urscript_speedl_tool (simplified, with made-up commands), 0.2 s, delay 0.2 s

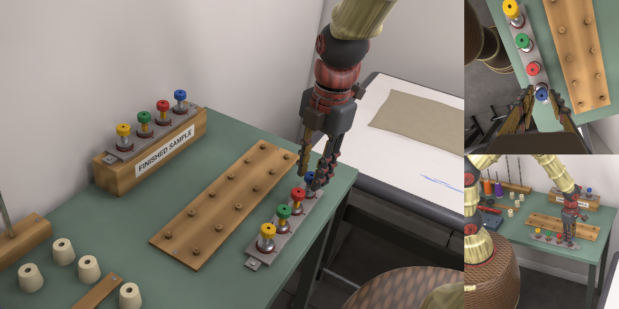R 203 556 684, 0 100 0, -65 0 76, 35. Camera 623, 4 60 80, 100 -7 0

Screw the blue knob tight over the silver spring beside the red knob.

speedl(in_tool([0.005, 0.001, 0.004, 0.01, 0.00, -1.50]), a=5)
rq_move(214)
